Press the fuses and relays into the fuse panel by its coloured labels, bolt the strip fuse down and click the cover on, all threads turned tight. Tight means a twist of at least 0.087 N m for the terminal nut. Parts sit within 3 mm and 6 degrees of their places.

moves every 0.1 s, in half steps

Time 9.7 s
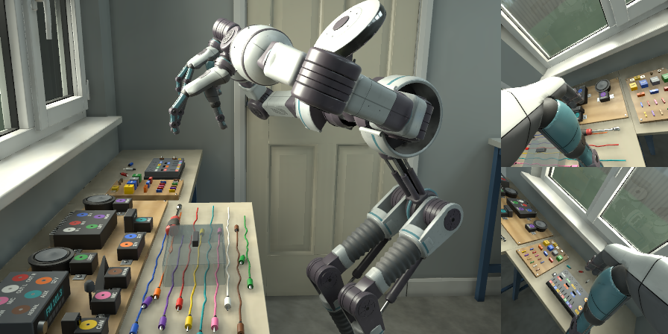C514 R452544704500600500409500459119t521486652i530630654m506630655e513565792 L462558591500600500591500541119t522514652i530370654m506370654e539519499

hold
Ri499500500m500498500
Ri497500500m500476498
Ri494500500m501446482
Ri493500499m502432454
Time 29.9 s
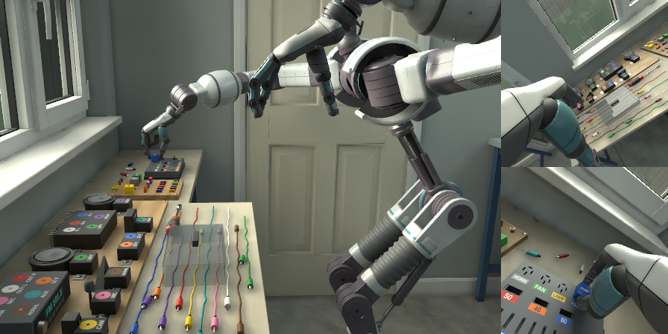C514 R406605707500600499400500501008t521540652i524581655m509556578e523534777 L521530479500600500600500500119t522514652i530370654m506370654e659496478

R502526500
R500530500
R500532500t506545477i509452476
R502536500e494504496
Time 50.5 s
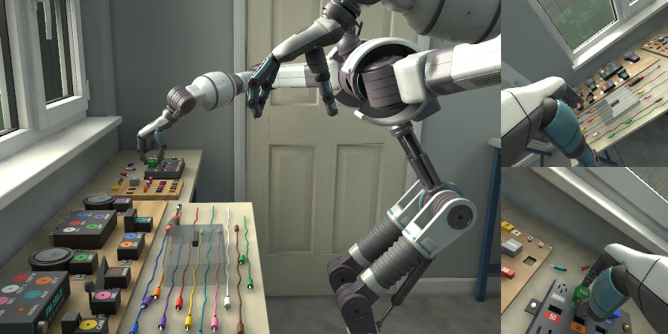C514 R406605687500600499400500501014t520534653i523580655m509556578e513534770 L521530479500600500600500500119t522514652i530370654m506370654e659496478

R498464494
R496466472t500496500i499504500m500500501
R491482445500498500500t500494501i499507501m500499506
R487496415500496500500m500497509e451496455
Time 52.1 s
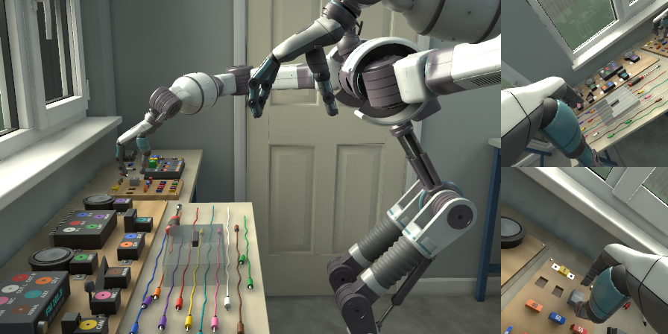C514 R400603641500600499400500495021t521529653i522587655m508554593e489536741 L521530479500600500600500500119t522514652i530370654m506370654e659496478

R500530500500498502500
R500536500
R500532502
R500520500
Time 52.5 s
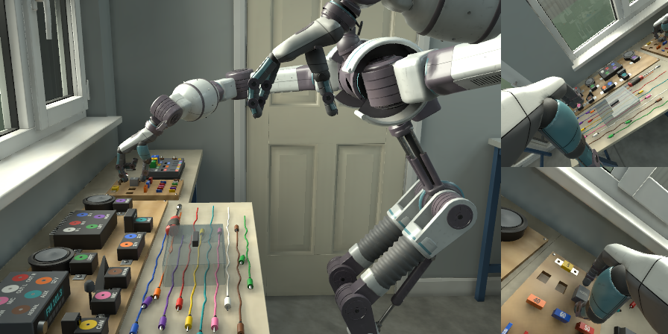C514 R400610642499600499400499494021t521529653i522587655m508554593e489540741 L521530480500600500600500500119t522514652i530370654m506370654e659496478

R500506500
hold
hold
Rt500502500i500498500
Rt500506500i500495500
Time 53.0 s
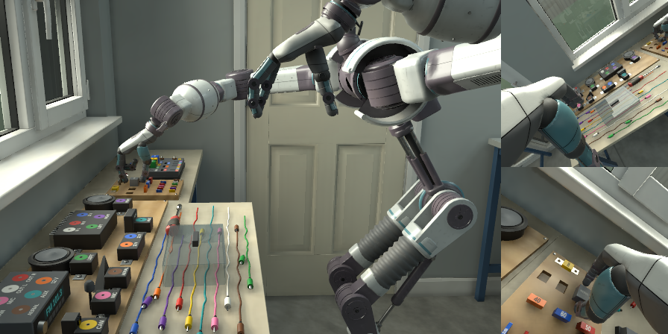C514 R400610641499600499400499494020t521529653i523586655m508554593e489540741 L521530479500600500600500500119t522514652i530370654m506370654e659496478

hold
Rt500505500i501494500
Rt500504500i501494500
Rt500504500i501494500
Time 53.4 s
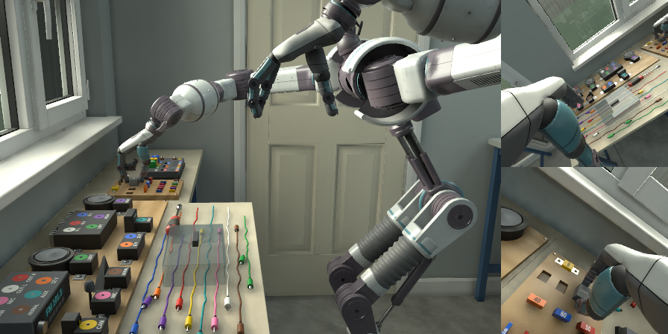C514 R400610641499600499400499494012t521534654i523580655m508555593e489540741 L521530479500600500600500500119t522514652i530370654m506370654e659496478

Rt501508498i501491498m500500499
Rt503527491i504474490m500500497
Rt505544480i508458479m501499496
Rt506548476i509454475m500500496
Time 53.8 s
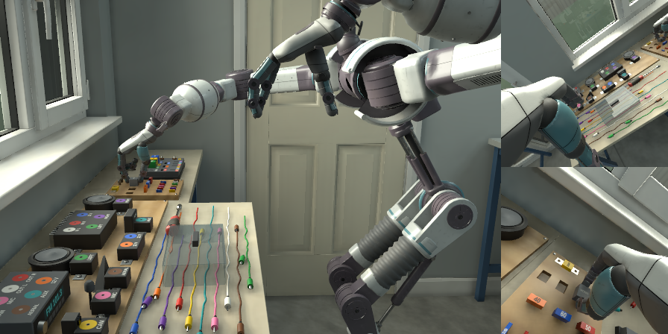C514 R400610642499600499400499494009t521537653i523578655m509554590e489540741 L521530479500600500600500500119t522514652i530370654m506370654e659496478

Rt507549476i510453474m500500496
R500494500m500500496
R500488500m500500496
R500480500t508547477m500500496e498486500
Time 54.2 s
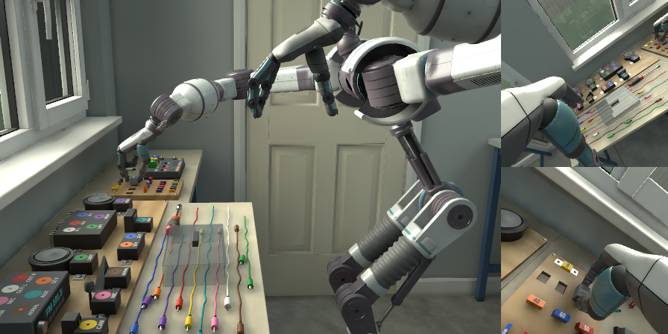C514 R400608642499600499400499494008t520538652i524578655m509555585e489540741 L521530479500600500600500500119t522514652i530370654m506370654e659496478

R500474500e500480504
R502460506m500500496e503476510
R505454520e509476519
R509460551500502498500m500500497e522478535
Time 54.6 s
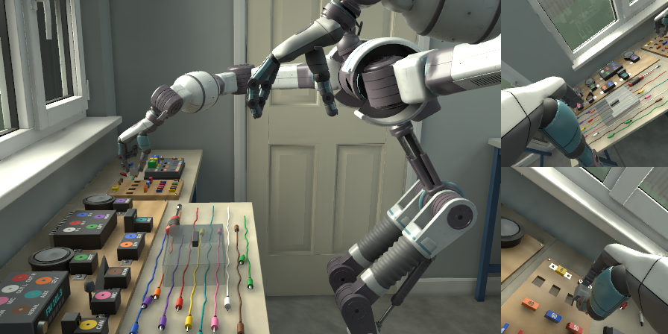C514 R401600644499600499400499494008t520538653i524578655m509555581e490535743 L521530479500600500600500500119t522514652i530370654m506370654e659496478

R515478581500506498500t509547477m500501498e539486556
R518492597500506500500e550492567
R520500599500506500500e554496567
R516500595500506498500e552494561
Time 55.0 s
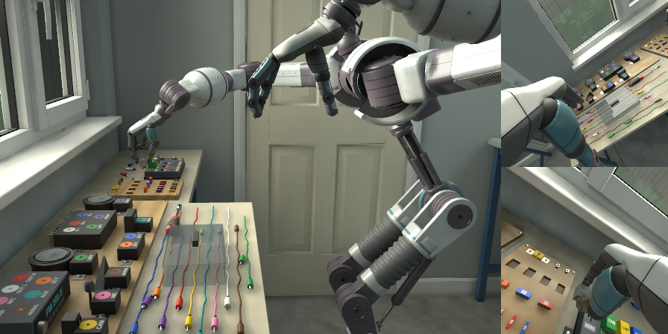C514 R404598665499600499400499499009t520538653i524578655m509556579e500533757 L521530480500600500600500500119t522514652i530370654m506370654e659496478

R515502585500506498500e547494551
R510504561
R506510534500502500500
R503510516
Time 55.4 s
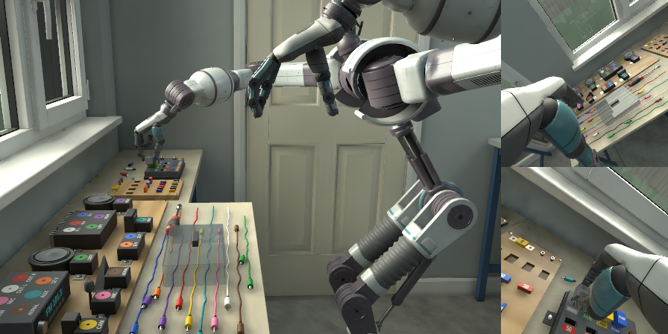C514 R406599676499600499400499501009t520538653i524578655m509556579e507532765 L521530480500600500600500500119t522514652i530370654m506370654e659496478

hold
hold
hold
R502512500
R502522500
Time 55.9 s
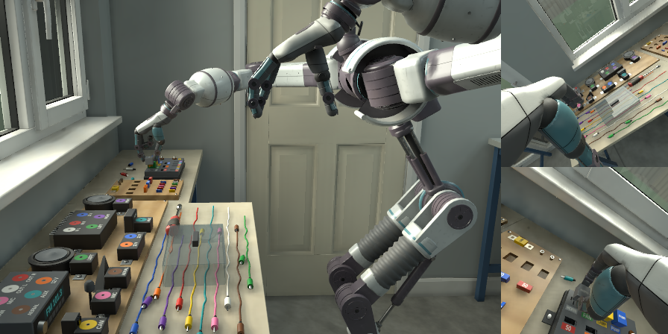C514 R407600677500600499400500501009t520538653i524578655m509556579e508533765 L521530479500600500600500500119t522514652i530370654m506370654e659496478

R500522500
R498512500
R500506500
R502504500
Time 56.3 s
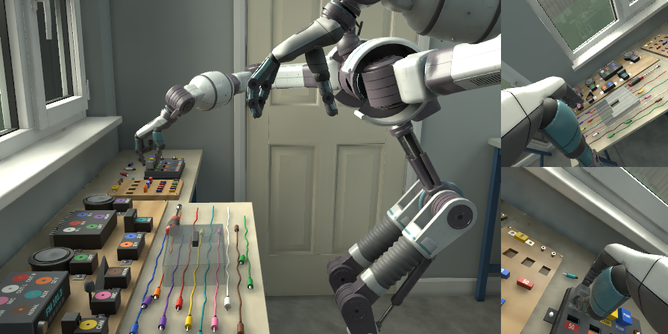C514 R406604677500600499400500501009t520538653i524578655m509556579e508535765 L521530479500600500600500500119t522514652i530370654m506370654e659496478

R500504500
hold
R500502500t510547477m500500499
hold
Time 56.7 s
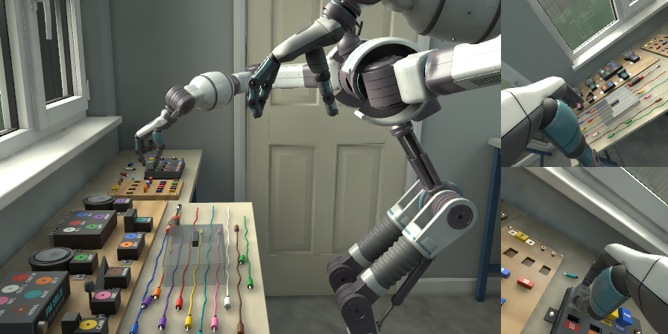C514 R407604677500600499400500501009t521538653i524578655m509556579e508535765 L521530479500600500600500500119t522514652i530370654m506370654e659496478

hold
R500506500
R500510498
R500514498
